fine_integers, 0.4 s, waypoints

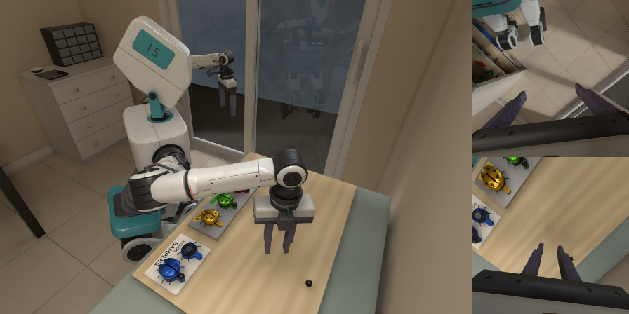R 213 -633 100, -1 1 -100, 92 -39 -1, 36. L 440 201 89, 0 0 -100, 0 100 0, 128. Base. Camera -49 -956 672, 34 74 -58, 91 -42 -1
21310,-63262,9956,-26094,-17206,-30,3600,43984,20064,8919,5,31401,-6,12800,0,0,0

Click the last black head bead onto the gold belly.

26065,-71034,8371,-24450,-19748,-67,3600,43987,20051,8875,1,31418,-2,12800,0,4,-4
